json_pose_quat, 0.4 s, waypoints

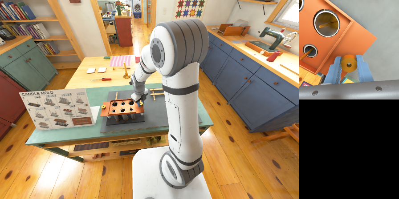R 464 148 163, 0 0 -100, 64 -76 0, 27. Base. Head -7 49. Camera 1 141 739, 65 -8 -75, -12 -99 0
{"arm": {"position": [0.464, 0.148, 0.163], "rotation": [0.001, 0.939, 0.343, 0.000], "gripper": 0.027}, "base": [0.000, 0.000, 0.000], "head": [-0.122, 0.855]}

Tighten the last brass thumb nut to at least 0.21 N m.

{"arm": {"position": [0.465, 0.148, 0.162], "rotation": [0.001, 0.990, -0.142, 0.000], "gripper": 0.016}, "head": [-0.120, 0.855]}
